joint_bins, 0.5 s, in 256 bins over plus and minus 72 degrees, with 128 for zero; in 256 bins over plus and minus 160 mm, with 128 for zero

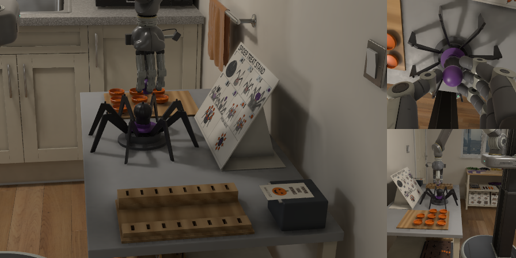R joints -33 45 -36 118 39 39 37, 529 17 188, 1 1 -100, 8 -100 0, 37, tips 0 -29 176, 30 23 177, 0 31 179, -30 23 177. Torso joints 919. Base. Camera 263 -1825 781, 20 91 -37, 98 -21 3

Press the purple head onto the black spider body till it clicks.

131 128 130 132 133 123 125 37 128 126 128 128 129 128 128 129 128 128 129 129 128 128 128 128
